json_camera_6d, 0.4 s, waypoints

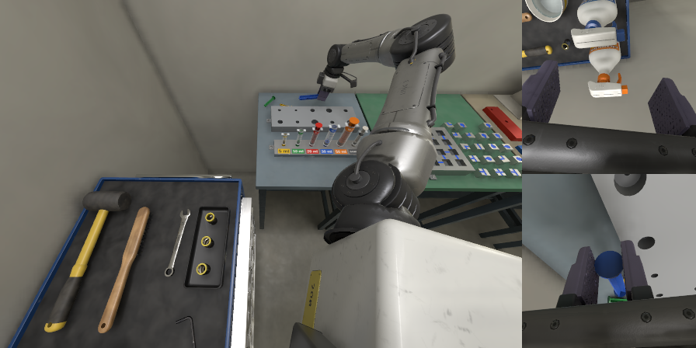R 286 -368 816, -10 49 87, -21 84 -50, 27. L -325 349 -83, 0 51 86, -32 82 -48, 94. Base. Head -71 60. Camera 605, 0 -51 -86
{"right": {"position": [0.286, -0.368, 0.816], "rotation": [0.973, 0.232, -0.015, -0.208, 0.843, -0.497], "gripper": 0.027}, "left": {"position": [-0.325, 0.349, -0.083], "rotation": [0.946, 0.280, -0.165, -0.324, 0.816, -0.479], "gripper": 0.094}, "base": [0.000, 0.000, 0.000], "head": [-1.241, 1.040]}

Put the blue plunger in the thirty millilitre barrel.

{"right": {"position": [0.283, -0.330, 0.722], "rotation": [0.880, 0.115, -0.460, -0.355, 0.804, -0.477], "gripper": 0.021}, "left": {"position": [-0.325, 0.349, -0.083], "rotation": [0.946, 0.280, -0.164, -0.324, 0.816, -0.479], "gripper": 0.094}, "base": [0.000, 0.000, 0.000], "head": [-1.239, 1.040]}
